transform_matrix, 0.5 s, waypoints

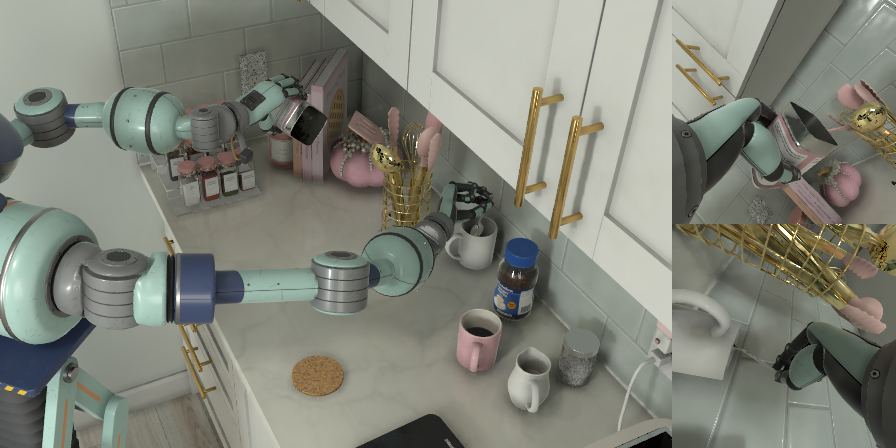R 729 -669 176, 61 -79 -9, 77 56 30, 0, tips 16 40 124, 25 51 126, 7 53 125, -10 44 55. L 628 -267 360, 73 -12 -67, -59 39 -71, 68, tips 15 -8 124, 21 -91 125, 3 -91 125, -13 -91 121. Camera -690 -847 1197, 74 27 -61, 34 -94 0
right matrix: 0.181 0.772 0.609 0.729 0.250 0.562 -0.788 -0.669 -0.951 0.295 -0.091 0.176; gripper: 0.000; thumb: 0.016 0.040 0.124; index: 0.025 0.051 0.126; middle: 0.007 0.053 0.125; ring: -0.010 0.044 0.055
left matrix: -0.351 -0.585 0.731 0.628 -0.912 0.391 -0.124 -0.267 -0.213 -0.710 -0.671 0.360; gripper: 0.068; thumb: 0.015 -0.008 0.124; index: 0.021 -0.091 0.125; middle: 0.003 -0.091 0.125; ring: -0.013 -0.091 0.121

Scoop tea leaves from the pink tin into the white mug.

right matrix: 0.020 0.739 0.674 0.744 0.186 0.659 -0.729 -0.668 -0.982 0.140 -0.124 0.179; thumb: 0.020 0.059 0.117; index: 0.021 0.041 0.122; middle: 0.005 0.045 0.121
left matrix: -0.351 -0.585 0.731 0.628 -0.912 0.392 -0.124 -0.267 -0.214 -0.710 -0.671 0.360; gripper: 0.053; thumb: 0.017 -0.041 0.119; index: 0.020 -0.074 0.125; middle: 0.004 -0.082 0.125; ring: -0.012 -0.087 0.121
